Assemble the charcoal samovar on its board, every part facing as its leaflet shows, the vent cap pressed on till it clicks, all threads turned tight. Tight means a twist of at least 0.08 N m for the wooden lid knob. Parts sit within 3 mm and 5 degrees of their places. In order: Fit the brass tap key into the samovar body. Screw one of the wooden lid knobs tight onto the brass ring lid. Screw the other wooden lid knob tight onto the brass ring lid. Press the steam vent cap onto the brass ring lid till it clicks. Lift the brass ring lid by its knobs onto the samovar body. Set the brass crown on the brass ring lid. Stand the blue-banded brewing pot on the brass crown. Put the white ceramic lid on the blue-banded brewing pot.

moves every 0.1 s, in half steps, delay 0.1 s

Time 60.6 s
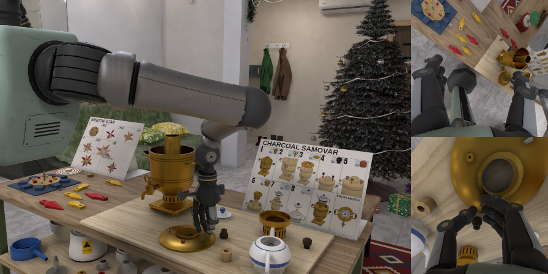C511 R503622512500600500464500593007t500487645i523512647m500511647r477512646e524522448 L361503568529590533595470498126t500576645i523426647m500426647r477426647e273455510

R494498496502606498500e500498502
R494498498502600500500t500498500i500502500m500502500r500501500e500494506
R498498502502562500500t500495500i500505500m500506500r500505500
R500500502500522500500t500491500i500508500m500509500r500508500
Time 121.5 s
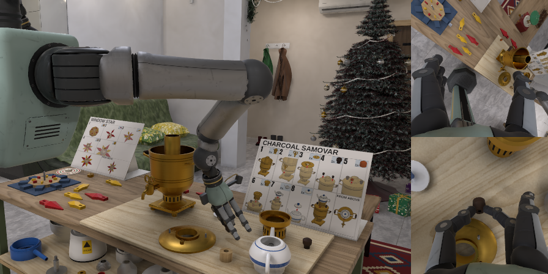C511 R518620517534592520552499415012t500484645i523583643m500514646r477584643e525510451 L361503568529590533595470498126t500576645i523426647m500426647r477426647e274456510

R498502502521500466500e495534514
R498506500521498466500e494548505
R498510498521498468500
R500512498518500471500
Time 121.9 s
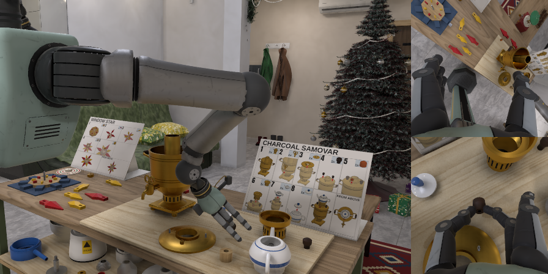C511 R518621518553579532552499415012t500484645i523583643m500514646r477584643e524516453 L360503568529590533595470498126t500576645i523426647m500426647r477426647e274456510

R498512498516500475500
R498510500512498481500
R498506498507498489500
hold
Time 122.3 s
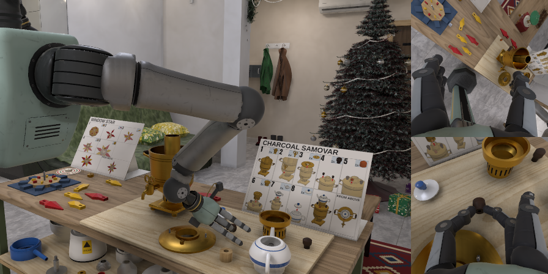C511 R518623518566564540552500415012t500484645i523583643m500514646r477584643e522523457 L361503568529590533595470498126t500576645i523426647m500426647r477426647e274456510

hold
R498498498500500498500
hold
hold
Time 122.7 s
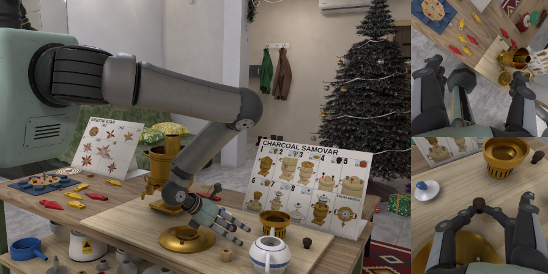C511 R518623518567561541553499415012t500484645i523583643m500514646r477584643e521524457 L361503568529590533595470498126t500576645i523426647m500426647r477426647e274456510

hold
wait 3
R500500498
hold
hold
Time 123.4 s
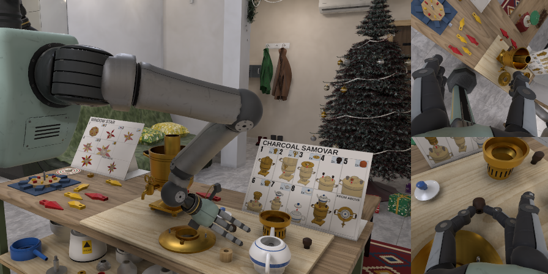C511 R518624518568561541553499415012t500484645i523583643m500514646r477584643e521524458 L361503568529590533595470498126t500576645i523426647m500426647r477426647e274456510

hold
R500500498
R500504498
R500508498
R500512498502500502500
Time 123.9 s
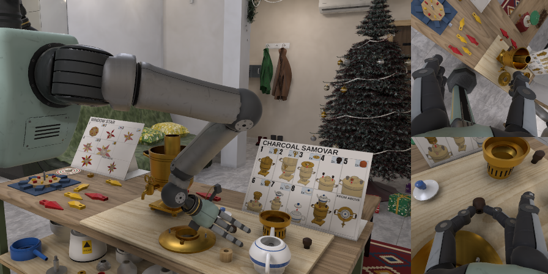C511 R518625518568561541552499415012t500484645i523583643m500514646r477584643e521524459 L361503568529590533595470498126t500576645i523426647m500426647r477426647e274456510

R500510498
R498506500t500506498i500504497m500490496r500503498
R498504498t500502499i500502499m500496499r500501500
Rt500499500i500501500m500501500r500499500
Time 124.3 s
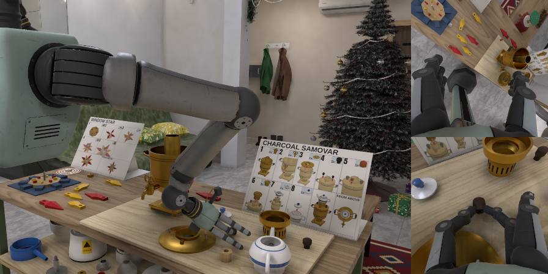C511 R518626518567561541553500415012t500484645i523583644m500514646r477585642e520523460 L360503568529590533595470498126t500576645i523426647m500426647r477426647e274456510

hold
Rt500499500m500501500
Rt500499500r500499501
Rt500497500i500503498m500503500r500502499
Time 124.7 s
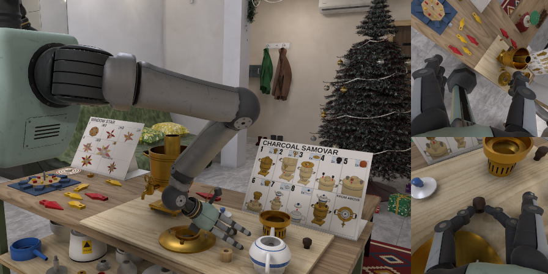C511 R518627518567562541553499415016t500483645i523584643m500516647r477586642e520523460 L360503568529590533595470498126t500576645i523426647m500426647r477426647e274456510

Rt500493500i500508495m500506500r500504498
Rt500490500i500513491m500509500r500513491
R500496498500500504500t500489500i500513491m500510500
R500488498497500508500i500509493r500516487
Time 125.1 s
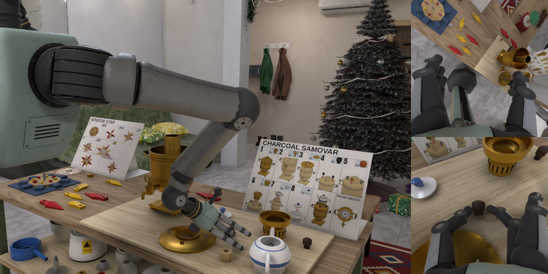C511 R518627518566563541553500415032t500474645i523595636m500524647r477595636e520522460 L360503568529590533595470498126t500576645i523426647m500426647r477426647e274456510

R500478498493502513500r500509492
R500474498491502517500i500505496r500504496e517486459
R504470500486500523500e520480451
R504472500484500527500e515476461
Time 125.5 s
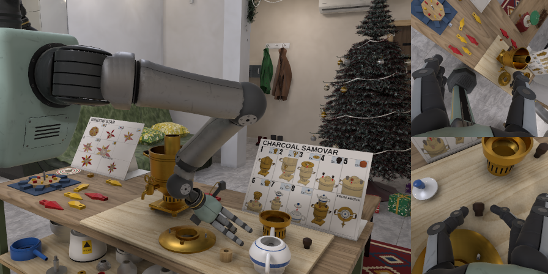C511 R518622518558573536552500415041t500470645i523601631m500528647r477603629e524519453 L360503568529590533595470498126t500576645i523426647m500426647r477426647e274456510

R506478502481500531500i500502498
R506486500481502533500
R508490503481502533500i500502498
R506494502479500532500i500503497
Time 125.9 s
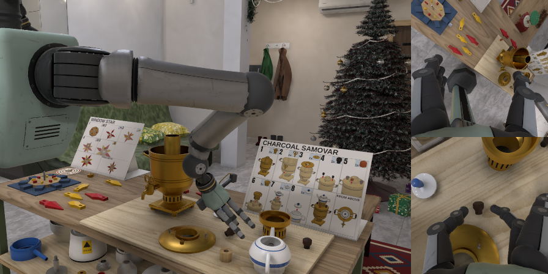C511 R519619518542587526552501415041t500469645i523600631m500528647r477603629e526514448 L361503568529590533595470498126t500576645i523426647m500426647r477426647e274456510

R508496503479500532500
R508496503481500533500
R508494503481500533500
R508496503479500532500
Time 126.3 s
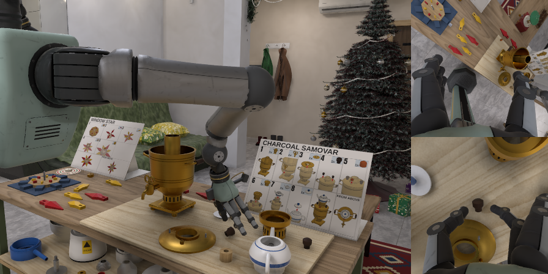C511 R521618519519597512553500415041t500469645i523601631m500528647r477603629e526511449 L361503568529590533595470498126t500576645i523426647m500426647r477426647e274456509

R506496504479500532500
R506496502481502533500e488494551
R508496503481502531500
R510496503481500531500
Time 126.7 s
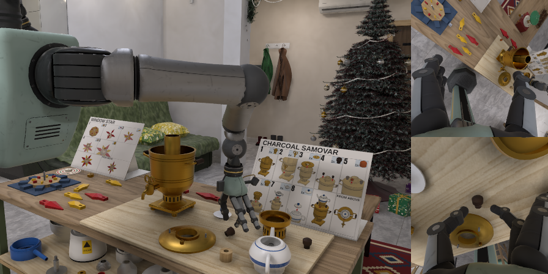C511 R522618520495600497552500415041t500469645i523600631m500528647r477603629e524510456 L361503568529590533595470498126t500576645i523426647m500426647r477426647e274456509

R508496503479500532500
R506496502479500532500
R504498502482500529500e435526601
R504496504486502523500
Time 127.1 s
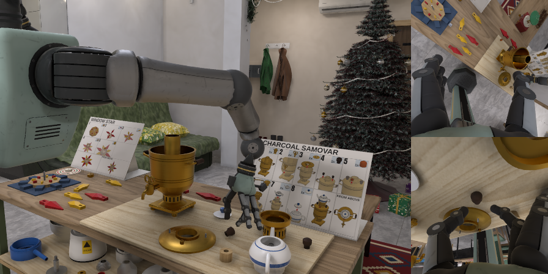C511 R523618520471594482553500415041t500469645i523600631m500528647r477603629e516513472 L361503568529590533595470498126t500576645i523426647m500426647r477426647e274456509

R506494504491502515500e431530577
R501492506495500510500
R502492500
hold
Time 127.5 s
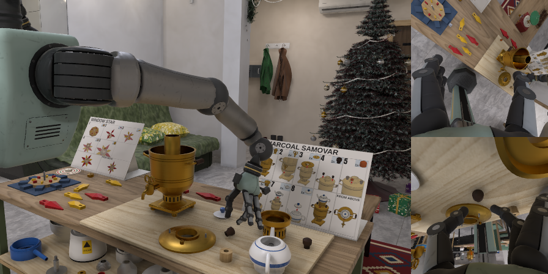C511 R524617521461589476553500415041t500469645i523600631m500528647r477603629e503519488 L360503568529590533595470498126t500576645i523426647m500426647r477426647e274456509

hold
hold
hold
R498498498
hold
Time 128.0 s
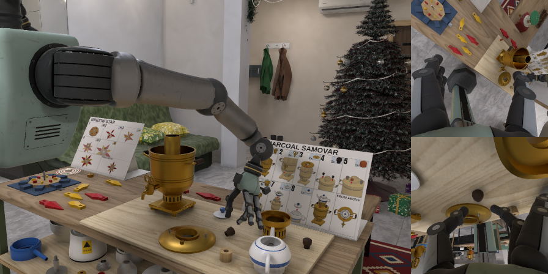C511 R524617521461589476553500415041t500469645i523600631m500528647r477603629e503519488 L361503568529590533595470498126t500576645i523426647m500426647r477426647e274456509

hold
hold
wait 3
R499498494
hold
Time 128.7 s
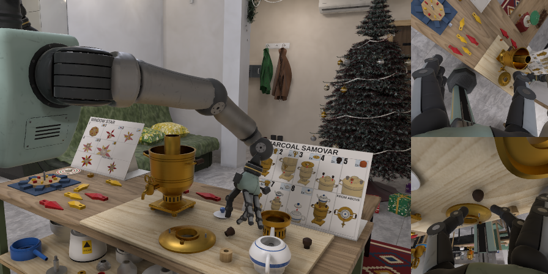C511 R524617521461589476553500415041t500469645i523600631m500528647r477603629e503519488 L360503568529590533595470498126t500576645i523426647m500426647r477426647e274456509

hold
hold
R496504496
R495510494502500498500e511496487
R493518493502500496500e518492479
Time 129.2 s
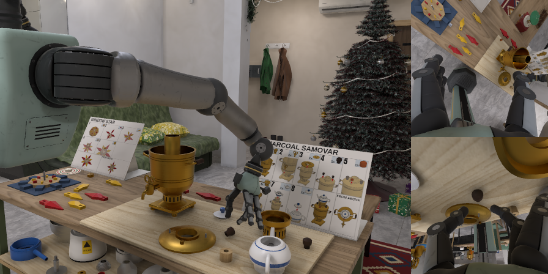C511 R524618521462589476553500415041t500469645i523600631m500528647r477603629e504518487 L360503568529590533595470498126t500576645i523426647m500426647r477426647e274456509

R493522493504498494500e518500479
R493526493504498494500
R494526496504498494500
R496526496
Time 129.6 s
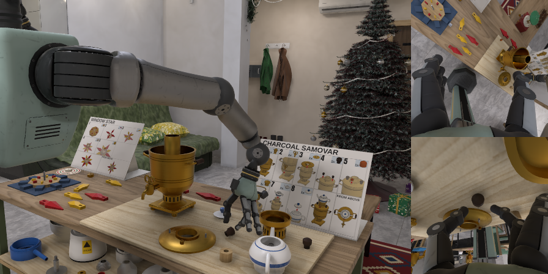C511 R523623520465591478554500416041t500469645i523600631m500528647r477603629e508519483 L361503568529590533595470498126t500576645i523426647m500426647r477426647e274456509

R496520496
R498512498500500498500
R498506498
R498502498
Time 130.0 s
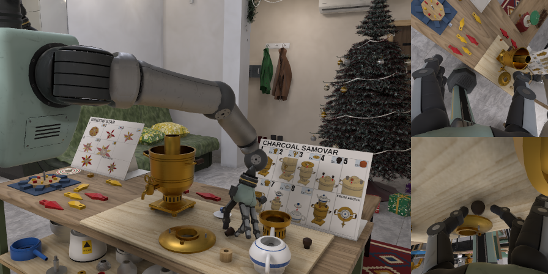C511 R522627520467592479554500416041t500469645i523600631m500528647r477603629e507520483 L361503568529590533595470498126t500576645i523426647m500426647r477426647e274456509

hold
hold
Rt500502500i500502498m500498500
Rt500505500m500494500
hold
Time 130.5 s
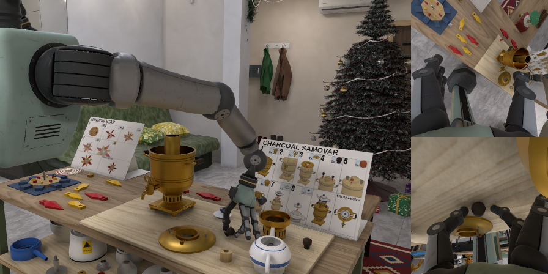C511 R522627520467592479554500416038t500471645i523600632m500527647r477603629e507521483 L361503568529590533595470498126t500576645i523426647m500426647r477426647e274456509

Rt500505500m500494500
Rt500505500m500494500
Rt500505500m500494500
Rt500505500m500494500
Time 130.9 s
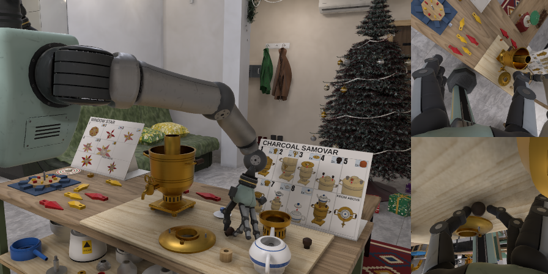C511 R522627520467592479554500416025t500476645i523600632m500520647r477603629e507521483 L360503568529590533595470498126t500576645i523426647m500426647r477426647e274456509

Rt500502500m500497500
Rt500503499i500502498m500494498r500499501
Rt500506498i500499500m500489496r500496503
Rt500509497i500496503m500486494r500494505
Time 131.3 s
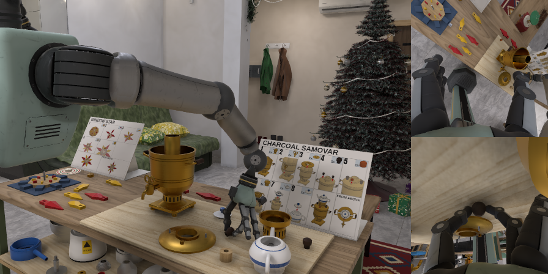C511 R522627520467592479554500416023t500477645i523599632m500518647r477602629e507521483 L360503568529590533595470498126t500576645i523426647m500426647r477426647e274456509

Ri500495504r500494505
Rt500510497i500496503m500486495r500494505
Ri500497502r500494505
Rr500493504
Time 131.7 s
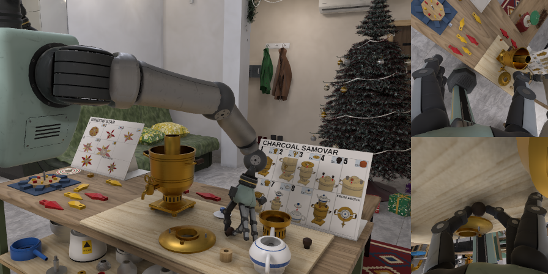C511 R522627520467592479554500416022t500478645i523590639m500517646r477594636e507521483 L360503568529590533595470498126t500576645i523426647m500426647r477426647e274456509

Ri500499500r500493504
Rr500493504
Rr500493504
R498494496502500500500
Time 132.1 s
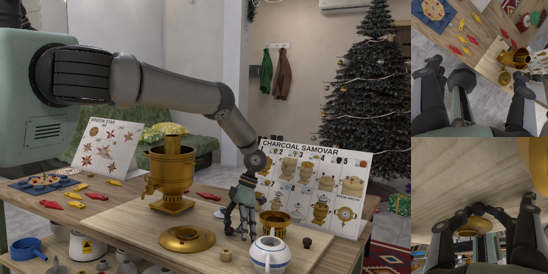C511 R522627520467592479554500416022t500478645i523585643m500517646r477586641e507521483 L361503568529590533595470498126t500576645i523426647m500426647r477426647e274456509

R498490496502500498500r500494503
R499484494502500494500r500495503
R498478496505500490500
R498476496509498487500
